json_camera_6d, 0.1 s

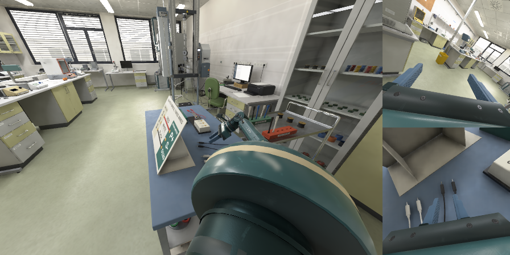R 120 72 771, -69 56 45, 17 -48 86, 32. L -490 385 -169, -91 -14 39, 37 -70 61, 110. Base. Head -59 29. Camera 495, 0 -87 -49
{"right": {"position": [0.120, 0.072, 0.771], "rotation": [-0.699, -0.675, -0.236, 0.170, -0.476, 0.863], "gripper": 0.032}, "left": {"position": [-0.490, 0.385, -0.169], "rotation": [-0.189, -0.704, -0.684, 0.374, -0.696, 0.613], "gripper": 0.110}, "base": [0.000, 0.000, 0.000], "head": [-1.029, 0.507]}

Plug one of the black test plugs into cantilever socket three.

{"right": {"position": [0.115, 0.074, 0.771], "rotation": [-0.699, -0.676, -0.235, 0.170, -0.476, 0.863], "gripper": 0.032}, "left": {"position": [-0.490, 0.385, -0.169], "rotation": [-0.189, -0.704, -0.685, 0.374, -0.696, 0.613], "gripper": 0.110}, "base": [0.000, 0.000, 0.000], "head": [-1.028, 0.507]}
